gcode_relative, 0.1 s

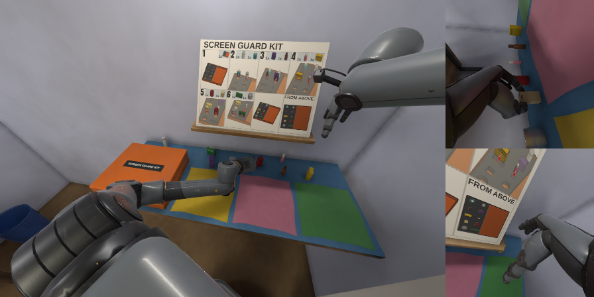R 629 5 377, 0 0 -100, 100 0 0, 96, tips 17 -13 122, 29 106 123, 6 107 125, -18 107 121. L 618 248 46, 62 43 -66, -66 73 -15, 10, tips 16 -28 123, 25 -63 125, 6 -45 64, -14 -43 56. Base. Head 35 42. Camera 119 48 629, 61 43 -67, 57 -82 0

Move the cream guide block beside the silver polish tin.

T2 G91 G1 X0.0 Y0.0 Z0.0 A0.0 B0.0 C0.0 S0.0
T2 M100 (thumb) -1.0 4.0 1.0
T2 M100 (index) 0.0 -4.0 1.0
